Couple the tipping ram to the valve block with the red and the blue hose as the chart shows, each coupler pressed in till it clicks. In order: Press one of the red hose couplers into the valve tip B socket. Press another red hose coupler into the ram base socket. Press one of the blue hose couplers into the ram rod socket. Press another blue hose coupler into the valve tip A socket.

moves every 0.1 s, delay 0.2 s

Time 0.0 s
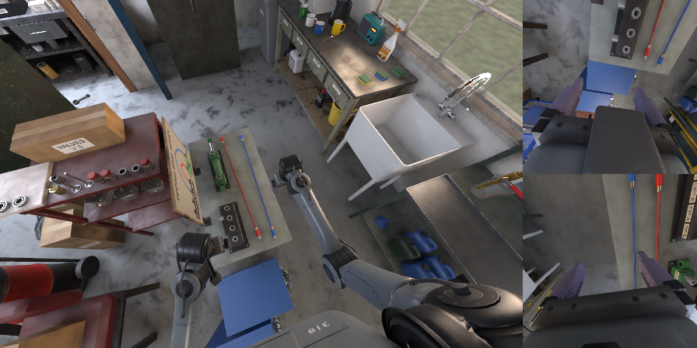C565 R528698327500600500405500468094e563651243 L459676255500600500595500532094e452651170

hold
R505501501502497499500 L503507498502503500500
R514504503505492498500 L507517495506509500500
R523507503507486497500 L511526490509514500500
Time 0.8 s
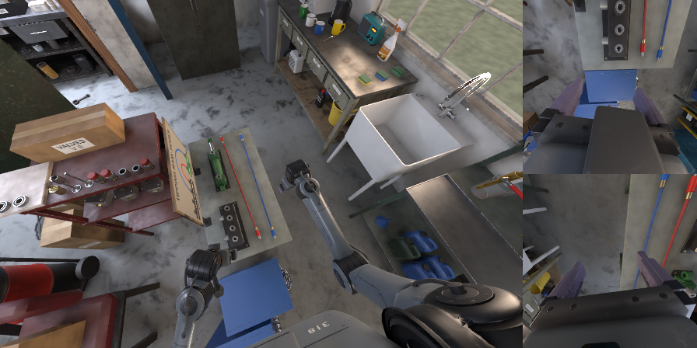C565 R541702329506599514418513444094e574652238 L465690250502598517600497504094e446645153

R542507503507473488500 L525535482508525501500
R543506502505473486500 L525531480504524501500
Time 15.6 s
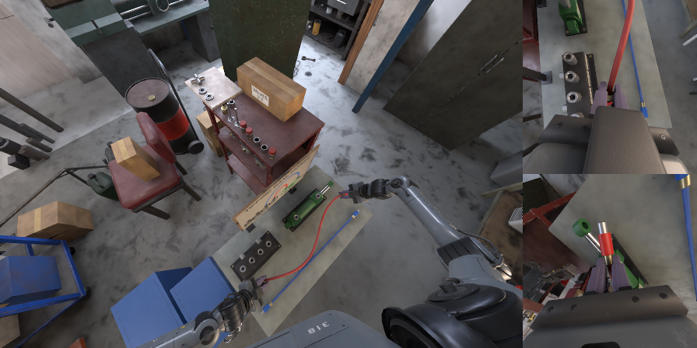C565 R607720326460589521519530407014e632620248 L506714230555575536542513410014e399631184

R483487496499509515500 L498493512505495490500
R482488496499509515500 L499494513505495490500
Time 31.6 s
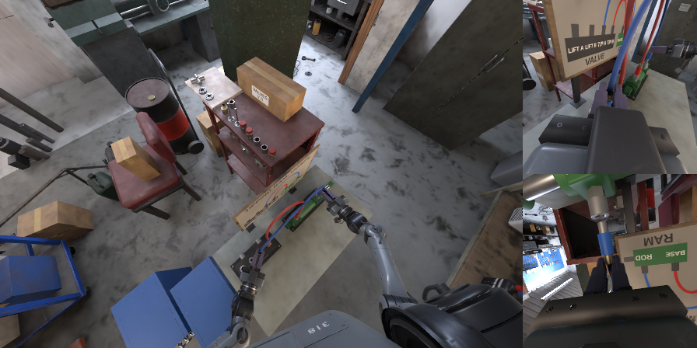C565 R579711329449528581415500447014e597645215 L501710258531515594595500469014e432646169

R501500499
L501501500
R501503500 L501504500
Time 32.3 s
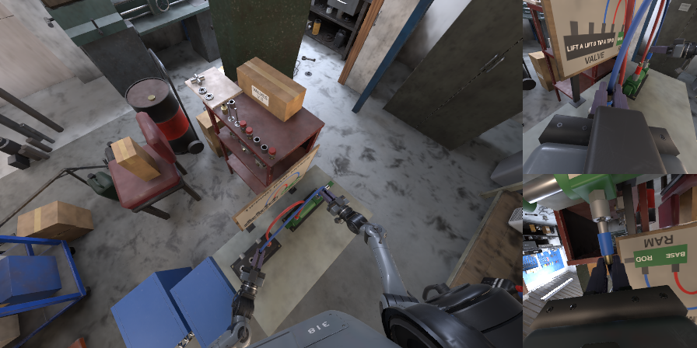C565 R580713329449528581415500447014e597646216 L501713259531515594595500469014e434647170

R501513497498500499500 L499513497498500501500
R501514495497500499500 L498513496497500502500
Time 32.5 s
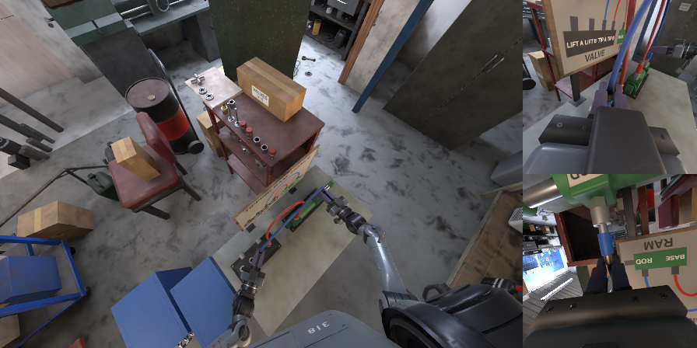C565 R579714329449527581415500447014e597646218 L501714259531514594595500469014e436647170

R501516494 L498515495
R500516494 L497515495
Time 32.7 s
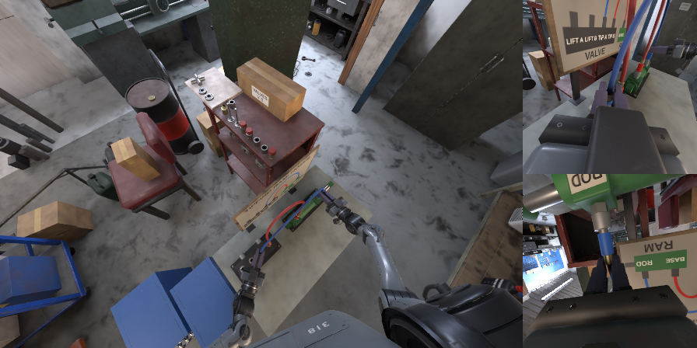C564 R579716329449527581415500447014e598646219 L501716258531514594595501469014e437647170

R500514494496501498500 L497513495
R500514494 L498512495
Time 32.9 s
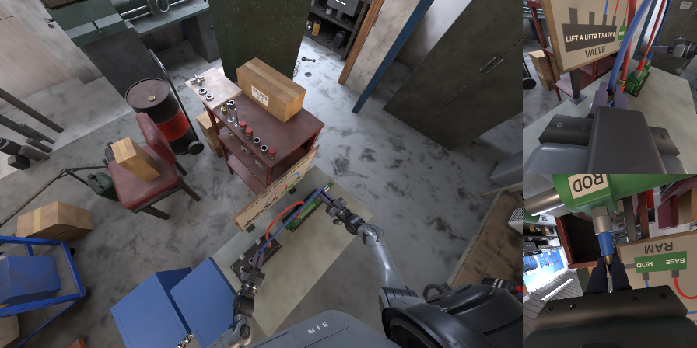C564 R579717329448526581415499447014e598646220 L501717258531514594595501469014e438648170

R500513493 L498512495
hold
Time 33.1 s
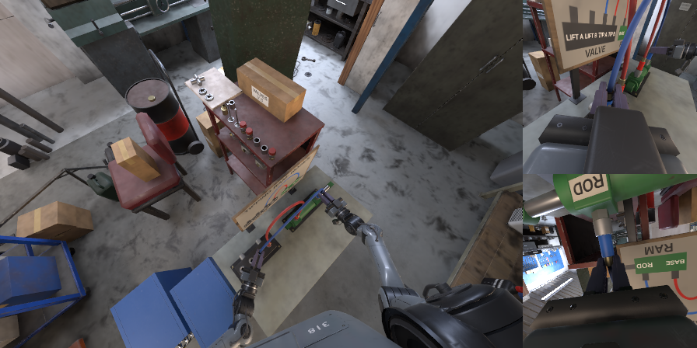C564 R579718329449527582415499447014e597646220 L501718258531514594595501469014e438648170

R500512494
R500508496497500499500 L499507497496500501500
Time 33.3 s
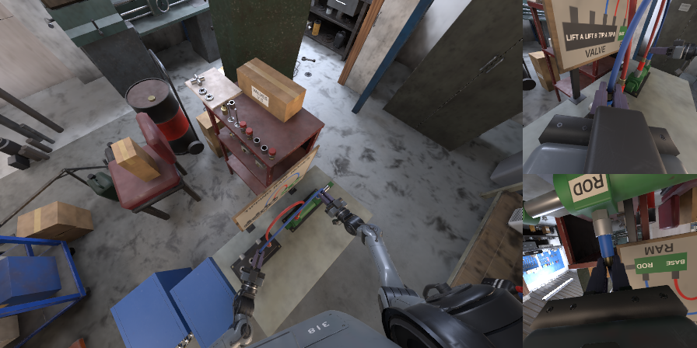C564 R579718329449526582415500447014e597646219 L501718258530513594595501469014e438648170

R500503499498500499500 L500503499497500500500
R500500500499500499500 L501500500498500500500
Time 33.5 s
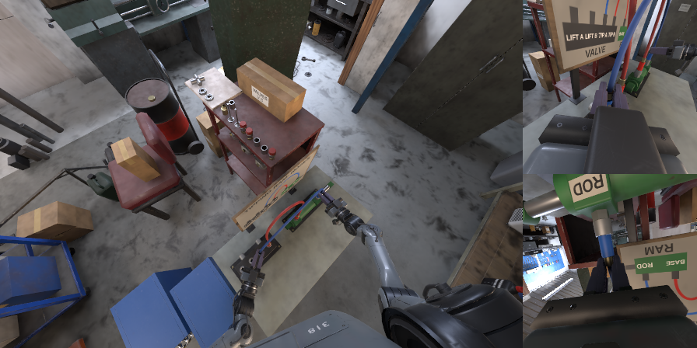C564 R579718329449526582415499447014e597646219 L501718258530514594595501469014e438648170

R500499501500500499500 L501499500499500500500
hold
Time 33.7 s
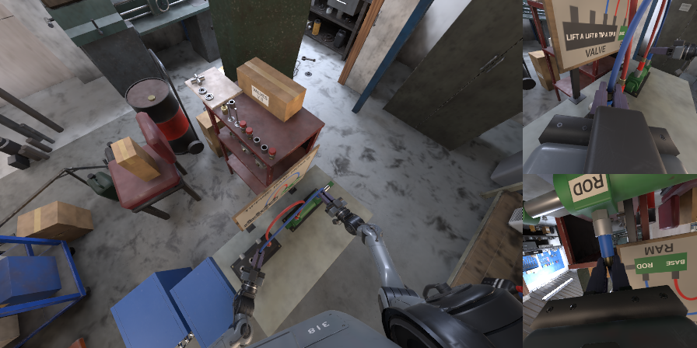C564 R579717329449527582415500447014e597646219 L501717259530514594595500469014e438648170

hold
L501498500
hold
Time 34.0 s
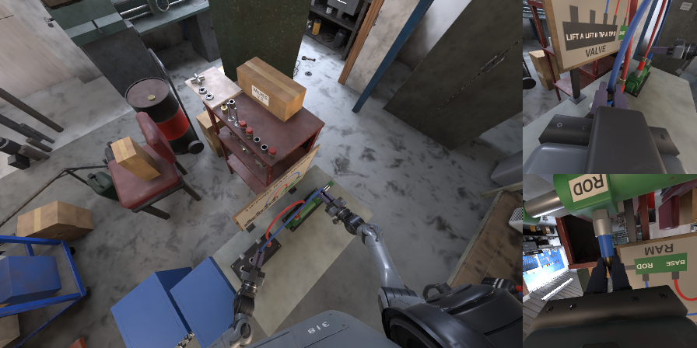C565 R579717329449527582415500447014e597646219 L501717259530514594595500469014e438648170

hold
L501499500
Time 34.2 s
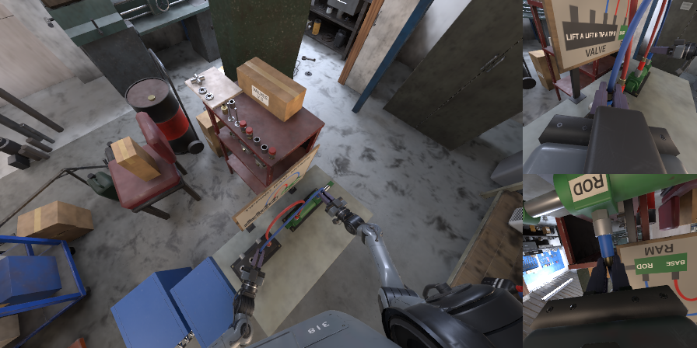C565 R579717329449527582415500447014e597646220 L501717259530515594595500469014e438648170

R500500501500500500526 L501500500500501500526
hold
L501500500500500499500
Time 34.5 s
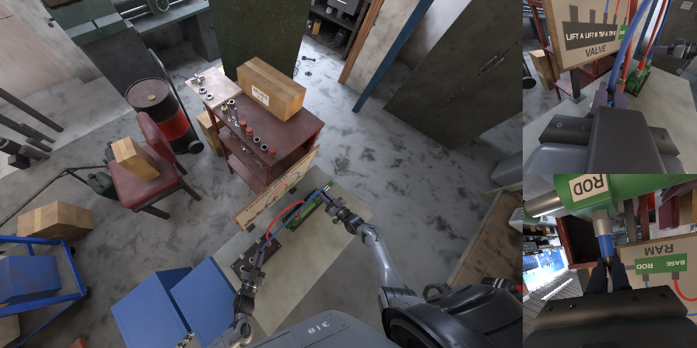C565 R579717329449527582415500447014e597646220 L501717259531515594595501469014e438648171

hold
hold
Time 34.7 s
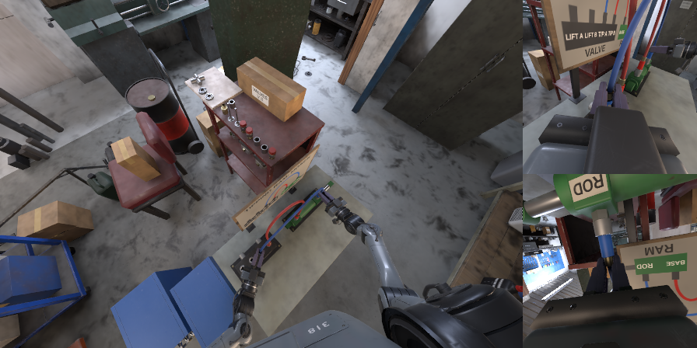C565 R579718329449527582415500447014e597646220 L501717259530515594595500469014e438648171

hold
R500501499
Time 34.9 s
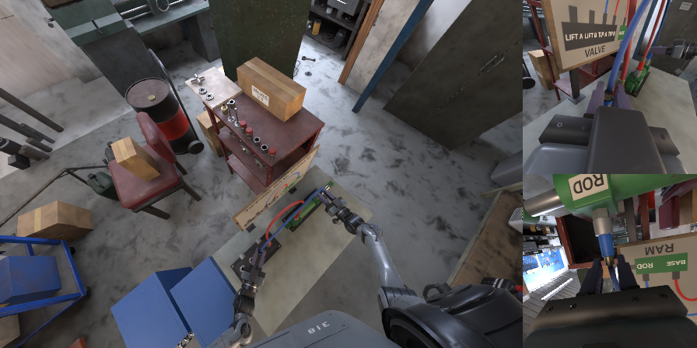C565 R579717330449527582415500447035e597646220 L502717259531515594595500469029e438648171

hold
R501500498 L499501499
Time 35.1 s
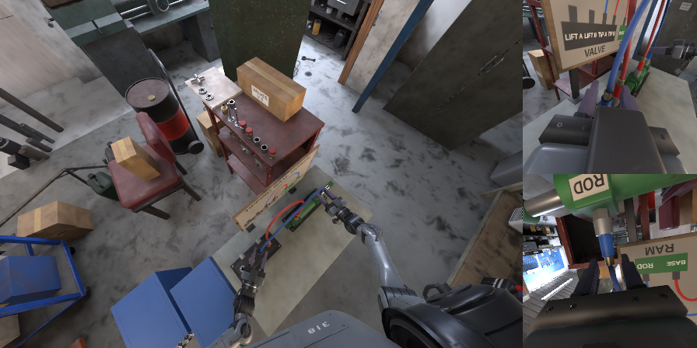C565 R579717329449527582415500447040e597646220 L501717259531515594595500469040e438648171

R504499493 L497499493
R508498487 L496497485e493497495
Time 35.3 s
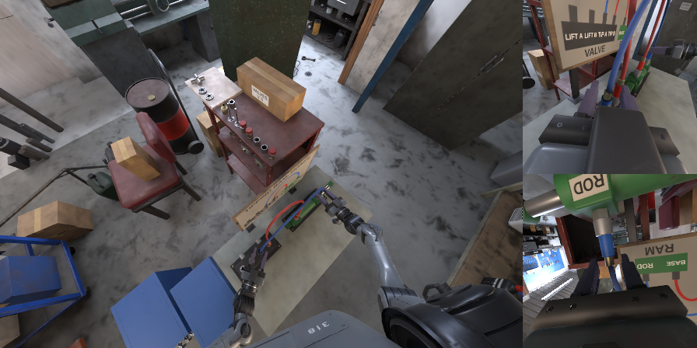C565 R580717329449527582415500447040e597646219 L501717259531515594595500469040e438648170

R513495480 L497495477e491496490
R517491475 L498491474
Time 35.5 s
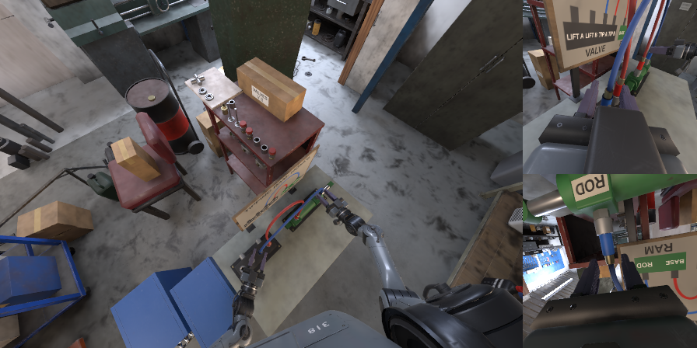C564 R581717326449527582415500447040e598645217 L500717255531515594595500469040e436647169

R521488470 L501488468
R523486468 L504485465
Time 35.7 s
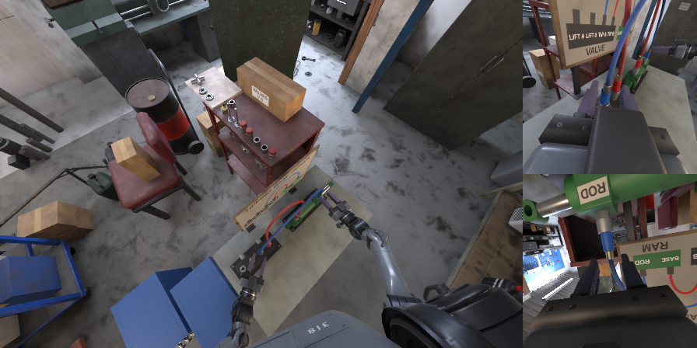C564 R585715321449527582415500447040e600644212 L500715250531515594595500469040e434646166

R525484468 L507484465
R524483469e507487475 L508484467
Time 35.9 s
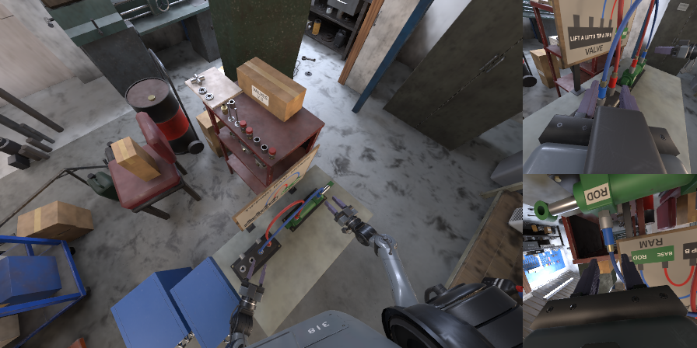C565 R589712316449528582415500447040e601642208 L500712244531515594595500469040e433645163

R520485473 L507485472
R515489479 L505488479
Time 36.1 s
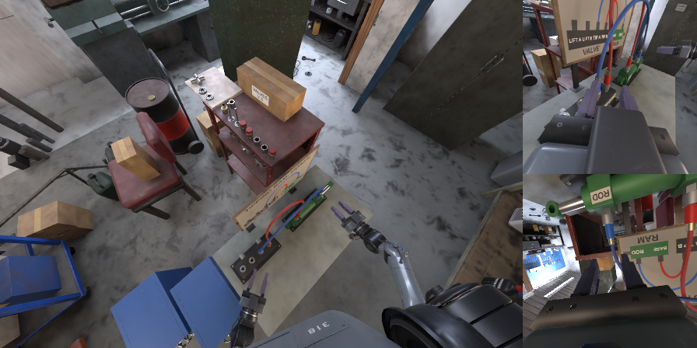C565 R596708307449528582415500447040e604638199 L503708234531515594595500469040e431642156

R509494489 L503494489
hold
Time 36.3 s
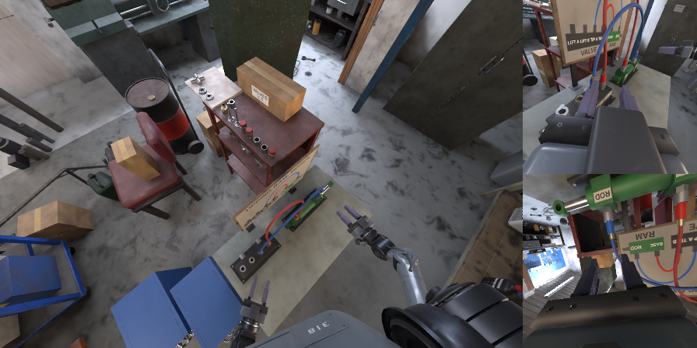C565 R599705302449528582415500447040e605636195 L504705229531515594595500469040e431640154

hold
hold
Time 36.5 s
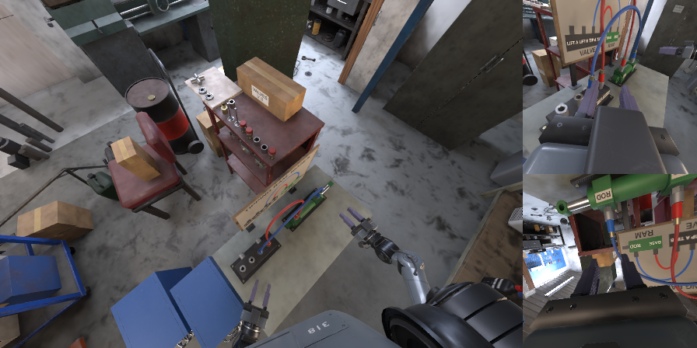C565 R600705301449528582415500447040e605635195 L504705228531515594595500469040e431640153

hold
hold
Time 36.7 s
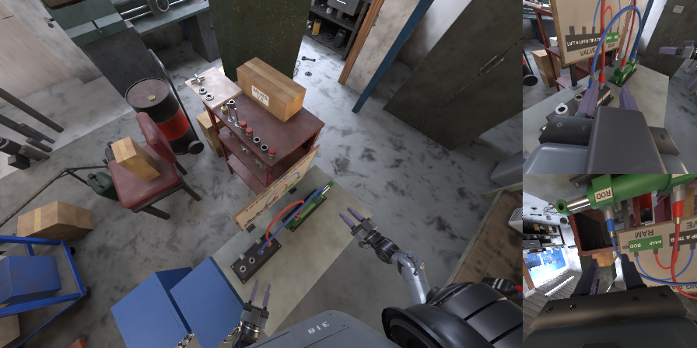C565 R600705301449527582415500447040e605635195 L504705228531515594595500469040e431640153

hold
hold
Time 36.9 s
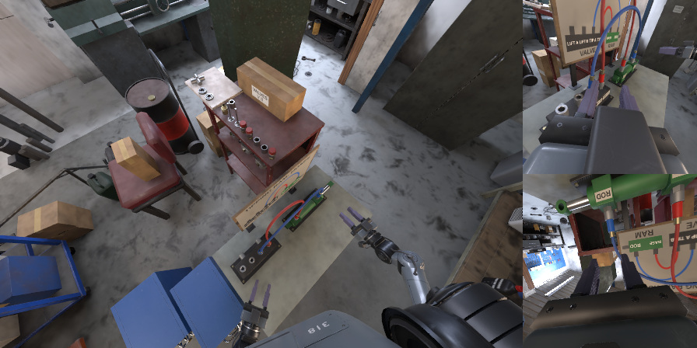C565 R600705301449527582415500447040e605635195 L504705228531515594595500469040e431640153

hold
hold
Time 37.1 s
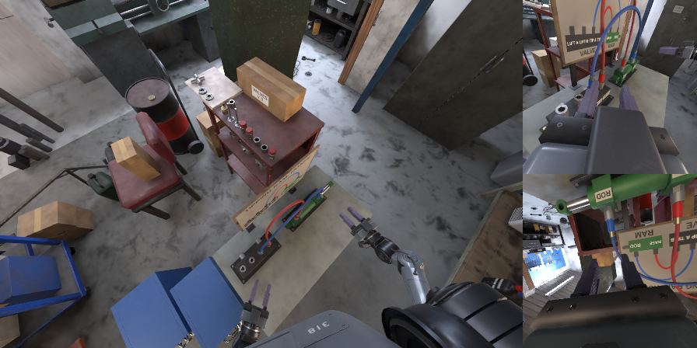C565 R600705301449527582415500447040e605635195 L504705228531515594595500469040e431640153

hold
hold
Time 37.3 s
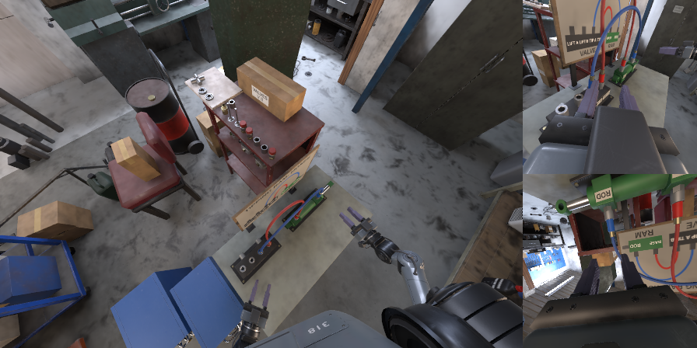C565 R600705301449527582415500447040e605635195 L504705228531515594595500469040e431640153

done
